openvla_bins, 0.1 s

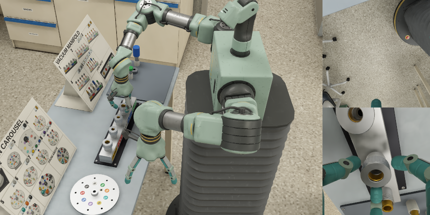R -170 -8 1841, -1 73 68, -53 -58 62, 47, tips 0 -32 146, 27 15 146, -27 16 146. L -32 196 1299, -1 73 68, 0 -68 73, 142, tips 0 82 147, 71 -41 147, -71 -41 147. Base. Camera 2190, 1 -73 -68

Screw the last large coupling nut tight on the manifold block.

128 128 128 129 100 100 70 128 129 128 127 128 128 129 128 128 128 128 128 128 128 128 255 128 128 128 128 128 128 128 128 128 128 128 128
